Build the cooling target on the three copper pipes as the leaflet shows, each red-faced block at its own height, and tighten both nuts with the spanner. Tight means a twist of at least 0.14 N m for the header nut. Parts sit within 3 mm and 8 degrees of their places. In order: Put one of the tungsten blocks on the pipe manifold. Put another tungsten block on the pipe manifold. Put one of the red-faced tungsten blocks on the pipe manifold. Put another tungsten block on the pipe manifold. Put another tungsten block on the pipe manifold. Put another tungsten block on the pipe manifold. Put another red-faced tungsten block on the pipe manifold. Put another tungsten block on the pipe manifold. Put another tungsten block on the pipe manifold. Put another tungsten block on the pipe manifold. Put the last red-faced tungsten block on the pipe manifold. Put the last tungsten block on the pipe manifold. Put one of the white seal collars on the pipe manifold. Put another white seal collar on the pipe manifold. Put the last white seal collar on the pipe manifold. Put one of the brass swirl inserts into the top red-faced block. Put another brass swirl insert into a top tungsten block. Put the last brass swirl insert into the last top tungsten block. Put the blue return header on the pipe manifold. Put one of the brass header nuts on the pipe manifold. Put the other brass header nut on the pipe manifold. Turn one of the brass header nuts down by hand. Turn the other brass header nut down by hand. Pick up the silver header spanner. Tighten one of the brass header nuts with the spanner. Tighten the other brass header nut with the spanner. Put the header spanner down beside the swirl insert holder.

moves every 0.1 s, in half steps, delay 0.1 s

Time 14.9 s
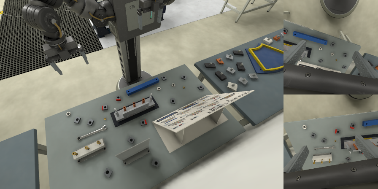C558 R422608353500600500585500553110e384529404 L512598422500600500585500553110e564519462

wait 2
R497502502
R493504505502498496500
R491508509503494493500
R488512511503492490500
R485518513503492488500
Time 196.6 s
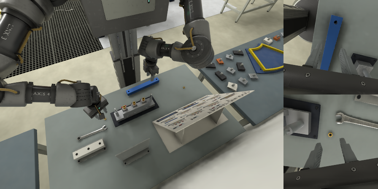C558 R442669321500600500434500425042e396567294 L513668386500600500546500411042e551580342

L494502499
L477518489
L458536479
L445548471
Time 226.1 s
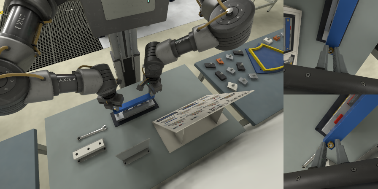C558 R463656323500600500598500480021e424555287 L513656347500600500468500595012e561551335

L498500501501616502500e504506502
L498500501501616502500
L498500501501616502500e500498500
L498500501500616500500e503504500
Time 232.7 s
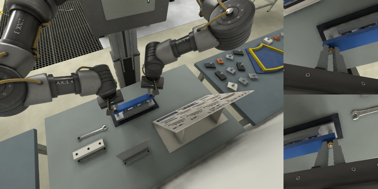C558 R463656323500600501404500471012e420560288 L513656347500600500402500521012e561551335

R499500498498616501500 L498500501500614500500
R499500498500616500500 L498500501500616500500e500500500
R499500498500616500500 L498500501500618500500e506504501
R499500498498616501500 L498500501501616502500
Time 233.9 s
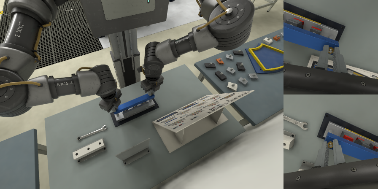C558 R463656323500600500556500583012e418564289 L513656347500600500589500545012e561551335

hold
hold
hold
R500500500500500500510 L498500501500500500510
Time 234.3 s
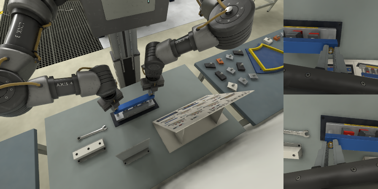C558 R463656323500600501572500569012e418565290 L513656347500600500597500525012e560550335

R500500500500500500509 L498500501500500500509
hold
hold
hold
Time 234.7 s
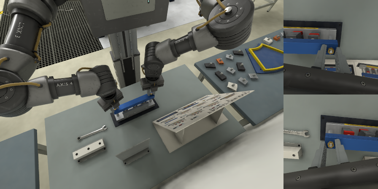C558 R463656323500600501572500569021e418565290 L512656347500600500597500524021e560550335

hold
R500500500500474500500 L502500499500472500500
R498500501500428500500e506492498 L500500500500426500500
R498500501500392500500 L500500500500392500500
R500498500500378500500 L500500500500378500500
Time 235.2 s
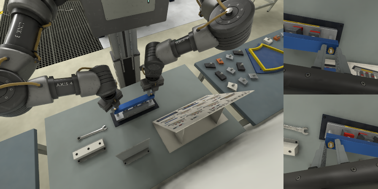C558 R463656323500600500547500588021e418564289 L512656347500600500584500555021e562553335

R500500500500378500500 L502500499500378500500
R500500500500376500500e505490497 L500500500500376500500
R500500500500376500500 L500500500500376500500
R502498499500374500500 L500500500500376500500
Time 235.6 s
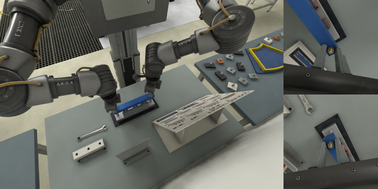C558 R463656323499600500474500597021e419563289 L512656347500600500524500597021e564556337

R503500500500376500500 L500500500499378498500
R501500502500376500500e505490497 L500500500499376498500
R500500500500376500500 L500500500500374500500e505510504
R500498500500376500500 L501500502500376500500e498490497
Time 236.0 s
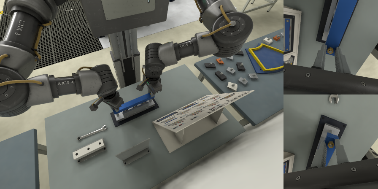C558 R463656323500600500409500542021e420561289 L512656347500600500441500581021e566561338

R500500500500378500500 L501500502500378500500
R500500500502376499500 L500498500500378500500
R500500500500376500500e503490498 L501500502500376500500e499496498
R500498500500376500500 L501500502500376500500
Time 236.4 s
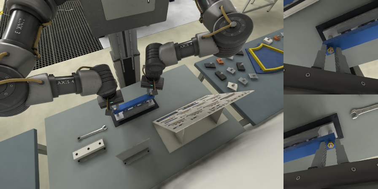C558 R463656323500600500415500447021e421559288 L512656347500600500400500496021e567561338

R501498502500376500500 L500500500500376500500
R501500502500378500500 L501500502502376499500e496496498
R501500502500378500500 L500500500502378499500
R500500500500376500500e508488497 L500500500499376498500e497500500
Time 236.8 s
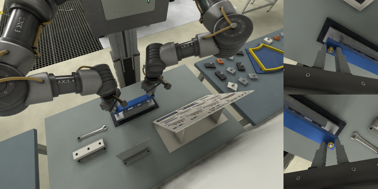C558 R463656323500600500475500403021e422558288 L513656347500600500431500428021e567562338

R498500501501376502500 L498500501500376500500e500500500
R500500500500376500500 L498498501500376500500e496494498
R500500500500376500500 L501500502500376500500
R500500500500376500500 L501500502500376500500e498502501
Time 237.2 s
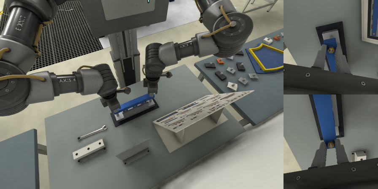C558 R463656323500600500566500425021e424556288 L513656347500600500521500402021e567562338

R500500500501402502500 L498500501500402500500e494486495
R500500500501448502500 L500498500500448500500
R500500500500484500500
hold
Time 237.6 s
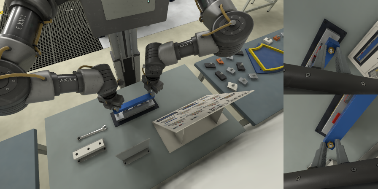C558 R463656323499600500596501471021e425555287 L513656347500600500569500428021e566560338

hold
R498498501500502500479 L500500500500500500479
hold
R500500500
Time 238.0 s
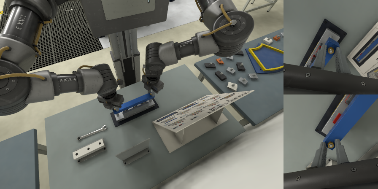C558 R463656323500600500596500472021e424555287 L513656347500600500570500428021e566560338

hold
L498500501
hold
R500500500500508500500 L498500501500510500500
R500500500500548500500 L498500501500550500500
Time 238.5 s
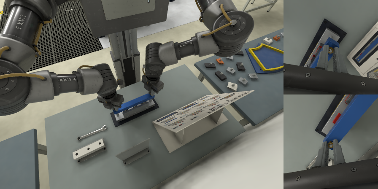C558 R463656323500600500596500471012e424555287 L513656347500600500570500428012e566560338

R500500500500592500500 L498500501500594500500e491482494
R500500500500618500500 L498500501500618500500
R500500500500624500500e493506500 L498500501500624500500
R500500500500624500500 L498500501502624499500
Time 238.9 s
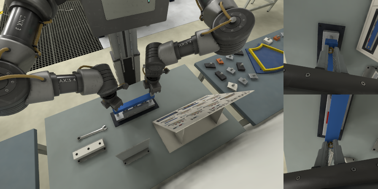C558 R463656323499600500567500426012e423557288 L513656347500600500522500403012e565557337

R500500500500624500500 L498500501502626499500e486472490
R500500500500624500500 L498500501500624500500
R500500500499624498500e493504500 L498500501500624500500
R500500500498624501500 L498500501501626502500e497494500
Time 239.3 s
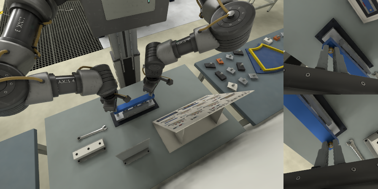C558 R463656323500600501487501401012e422558288 L513656347500600500440500420012e562552335

R500500500498624501500 L500500500501626502500
R500500500500626500500 L500500500500626500500e497498500
R500500500500624500500 L500500500500624500500e504508502
R500500500500624500500 L500500500500626500500
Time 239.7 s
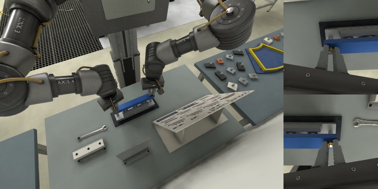C558 R463656323500600501410500456012e420560288 L513656347500600500400500507012e561551335

R500500500498624501500 L498500501500624500500e494498499
R500500500498624501500 L498500501500624500500e500504500
R500500500500626500500 L500500500500626500500
R500500500500624500500e496504501 L498500501501626502500e504506502
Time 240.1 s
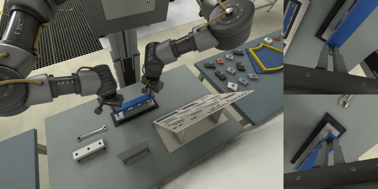C558 R463656323500600500405500530012e420561289 L513656347500600500433500574012e561551335

R500500500500626500500 L498500501501626502500
R500500500500626500500 L498500501501624502500
R500500500500626500500 L498500501500626500500e503504500
R500500500500624500500 L498500501500626500500
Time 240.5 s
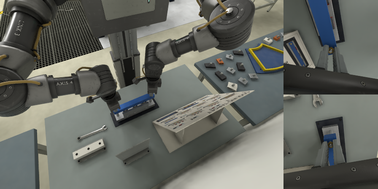C558 R463656323500600500462500593012e418563289 L513656347500600500514500599012e561551335

R500500500498624501500e501506502 L498500501500624500500
R500500500498624501500 L498500501500624500500
R500500500500616500500e501502502 L498500501500616500500
R500500500500576500500 L498500501502576499500
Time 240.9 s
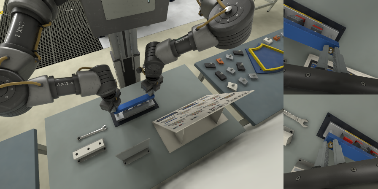C558 R463656323499600500547500588012e418564290 L513656347500600500585500552012e560549335

R500500500500532500500 L498500501502532499500
hold
L498500501501500502500
hold
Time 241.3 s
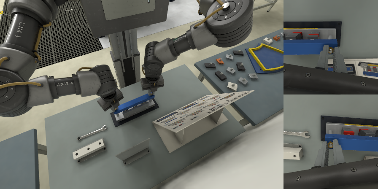C558 R463656323499600500574500567012e418564290 L513656347501600500598499520012e558548334

hold
hold
R500500500499500498510 L498500501500500500510
R500500500499500498509 L498500501500500500509
hold
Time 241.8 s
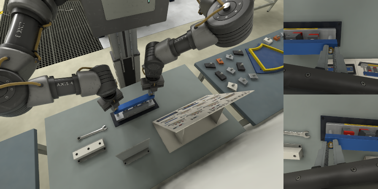C558 R463656323500600500574500568012e418564290 L513656347500600500598500520016e558548334

hold
hold
hold
R500500500500474500500 L500500500500472500500
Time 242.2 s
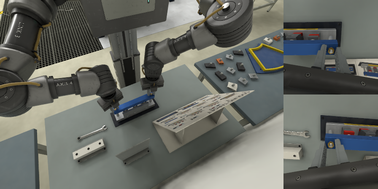C558 R463656323500600500574500568021e418564290 L512656347500600500598500520021e558548334

R500500500500428500500 L500500500500426500500
R500500500500392500500 L500500500500392500500
R500500500500378500500e509490499 L500500500500380500500
R500500500500376500500 L502500499500378500500
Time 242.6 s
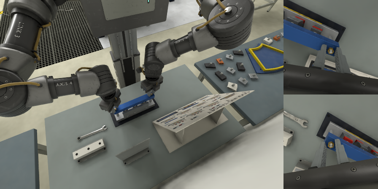C558 R463656323500600500518500598021e418564289 L512656347500600501566500575021e561551335

R500500500500376500500 L502500499500378500500
R500500500500378500500 L500500500499376498500
R500500500500378500500e509490499 L498500501499376498500
R500500500500376500500 L498500501500376500500
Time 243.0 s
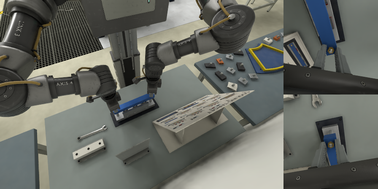C558 R463656323500600500437500577021e419562289 L512656347500600500485500599021e564557337

R500498500500376500500 L500500500500378500500
R503500500500374500500 L503500500499376498500
R503500500500374500500e508490497 L503500500499376498500e506518505
R500500500500376500500 L500500500500378500500
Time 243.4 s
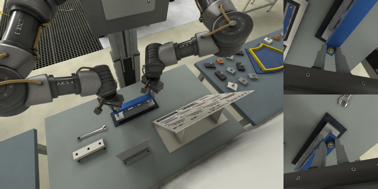C558 R463656323500600500401500512021e420561289 L513656347500600500421500562021e566560338

R497498500500376500500 L500500500500376500500e499496498
R500500500500376500500 L500502500500376500500
R500500500500376500500 L500500500499376498500e500504500
R501500502500376500500 L501500502500376500500e497496500
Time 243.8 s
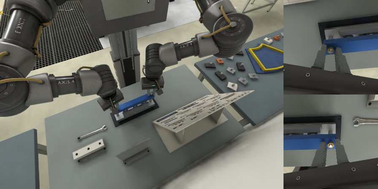C558 R463656323499600500427500432021e421560288 L513656347500600500402500480021e567561338

R501498502502376499500 L500500503500376500500e495490496
R501500502502376499500 L498500501500376500500
R498500501500376500500e506490498 L500500500500376500500e497500500
R500500500500378500500 L500498500500378500500e496492498
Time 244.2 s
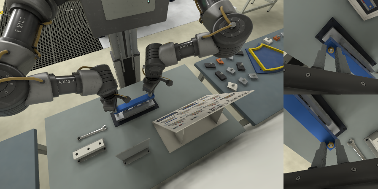C558 R463656323500600500516500401021e423558288 L513656347500600500463500407021e567562338

R500500500500378500500 L501498502500378500500
R500500500500376500500 L501500502502376499500e501506502
R498498501500376500500 L500500500502376499500e496496498
R498498501500402500500 L497500500500402500500
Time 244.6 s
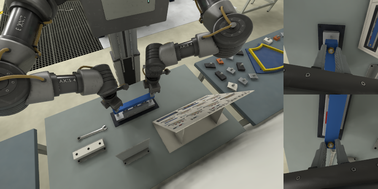C558 R463656323500600500580500440021e424557288 L513656347500600500537500407021e567562338

R500500500502448499500 L498500501500450500500
L501500502500484500500
hold
L500500500
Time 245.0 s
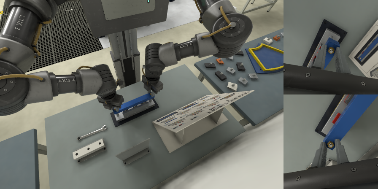C558 R463656323500600500595500470021e423556287 L513656347500600500566500425021e567562338

R500500500498502501479 L500500500500502500479
hold
R498500501500500500500
hold
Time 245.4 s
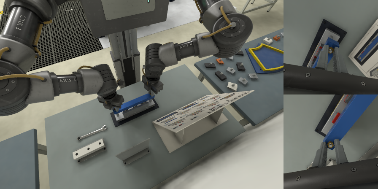C558 R463656323500600500595500469013e424556287 L513656347500600500565500424012e567562338

hold
hold
R501498502500508500500 L498500501500508500500
R501500502500548500500 L498500501500548500500
R501500502500594500500e500502500 L498500501500592500500e490480493
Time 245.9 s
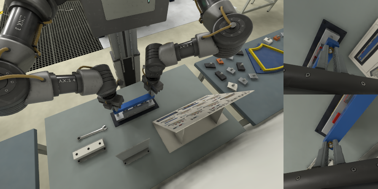C558 R463656323500600500595500468012e424556287 L513656347500600500564500423012e567562338

R501500502500618500500 L498500501500618500500
R501500502500622500500 L498500501500624500500
R501500502500624500500 L500500503500624500500e490476493
R501500502500624500500 L498500501500624500500
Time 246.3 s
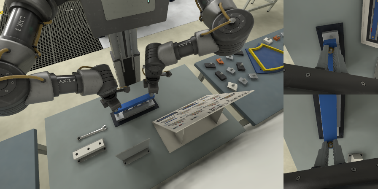C558 R463656323499600500539500408012e423558288 L513656347500600500485500401012e564557337

R500500500499626498500e497504502 L498500501500624500500
R502500499499626498500 L498500501502624499500
R502500499500624500500 L498500501502624499500e484474492
R502500499500624500500 L498500501501624502500e499492498
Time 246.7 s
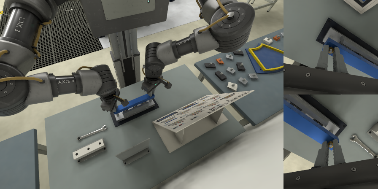C558 R463656323500600500464500407012e422558288 L513656347500600500421500439012e562553336

R502500499498624501500 L498500501501624502500
R500500500498624501500 L498500501500624500500
R500500500498624501500 L498500501500624500500e503504500
R500500500499624498500 L498500501500624500500
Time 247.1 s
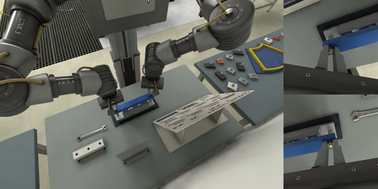C558 R463656323500600500405500468012e421560288 L513656347500600500402500521012e560551335

R500500500500624500500e497504502 L498500501500622500500
R500500500498624501500 L498500501500622500500e506504501
R500500500500624500500 L498500501501622502500
R500500500500622500500 L498500501501622502500e507508503
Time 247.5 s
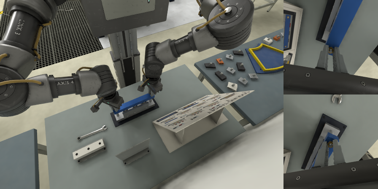C558 R463656323500600500415500553012e420561289 L513656347500600500454500589012e561551335

R500500500500624500500 L498500501500624500500e503504500
R500500500500624500500 L498500501500624500500
R500500500500626500500 L498500501500624500500e500502500
R498500501500626500500 L498500501500624500500e503502500
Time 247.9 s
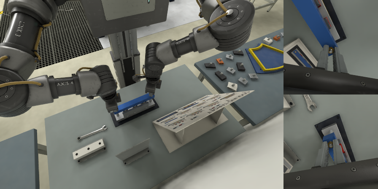C558 R463656323500600500485500599012e419563289 L513656347500600500537500593012e561552335

R498500501500624500500 L498500501500626500500
R498500501500616500500e501500502 L498500501500618500500
R498500501500576500500 L498500501500576500500
R498500501500532500500
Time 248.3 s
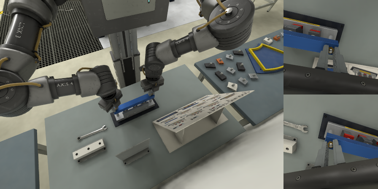C558 R463656323500600500570500571012e418564290 L513656347500600500597500525012e560550335

hold
L498500501502500499500
hold
hold
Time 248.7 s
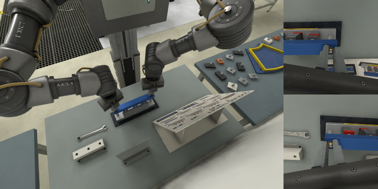C558 R463656323500600500575500566012e418564290 L513656347500600500598500519012e559549335

hold
R498498501500500500510 L498500501500498500510
R498498501500500500509 L498500501500498500509
hold
L500500500500500500500
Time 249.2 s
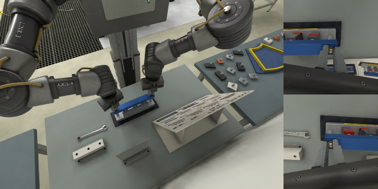C558 R463656323500600500575500566013e418564290 L512656347500600500598500519020e559549335

hold
hold
R502500499500474500500 L501500502500474500500
R502500499500428500500 L500500500500428500500
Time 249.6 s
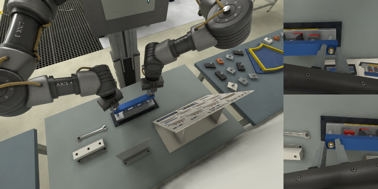C558 R463656323500600500575500566021e418564290 L512656347500600500598500519021e559550335

R500500500500392500500 L500500500500390500500
R500500500500378500500 L499498498498376501500
R500500500500374500500e506492498 L500500500500376500500
R500500500500374500500 L502500499500376500500
